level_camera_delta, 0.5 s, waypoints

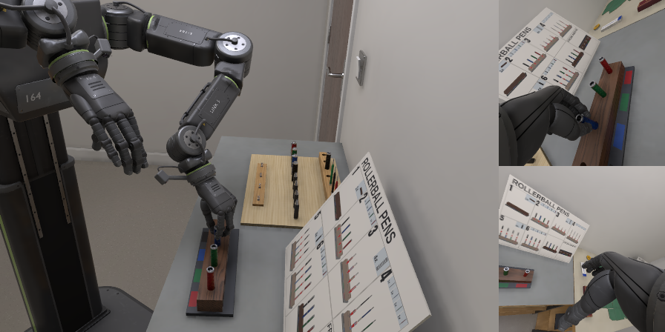R -188 267 542, 0 100 0, 81 0 -58, 81, tips 13 -10 103, 18 89 104, 3 90 105, -11 90 102, -24 88 86. L -59 542 723, 2 100 -1, -76 2 65, 6, tips 12 -29 105, 20 -47 106, 5 -48 106, -8 -36 48, -19 -35 44. Base. Camera 616, 1 46 89, 100 -2 0

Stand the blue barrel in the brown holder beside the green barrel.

R500500500 L500491500500500500504t500503500i500498500m500497500r500500500l501500500 B500500500
